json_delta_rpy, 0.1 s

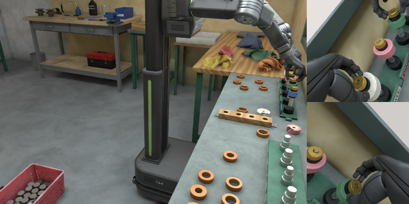R 609 -53 141, 0 -1 -100, 100 1 0, 31, tips 12 18 104, 20 61 105, 5 61 105, -8 34 52, -18 33 47. L 608 147 138, -1 1 -100, -87 49 2, 31, tips 13 -18 105, 20 -62 106, 5 -61 105, -8 -36 49, -18 -34 44. Base. Camera 442 -1351 563, -35 83 -43, 92 39 0

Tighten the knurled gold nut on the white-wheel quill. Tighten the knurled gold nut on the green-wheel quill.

{"right": {"position": {"x": -0.7, "y": 0.1, "z": -0.1}, "rotation": {"roll": 0.0, "pitch": 0.3, "yaw": 9.4}}, "left": {"position": {"x": 0.3, "y": 0.0, "z": 0.2}, "rotation": {"roll": -0.2, "pitch": 0.0, "yaw": 10.5}, "middle": {"middle_x": 0.0, "middle_y": -0.9, "middle_z": 0.0}, "ring": {"ring_x": 0.0, "ring_y": 0.1, "ring_z": 1.4}}}
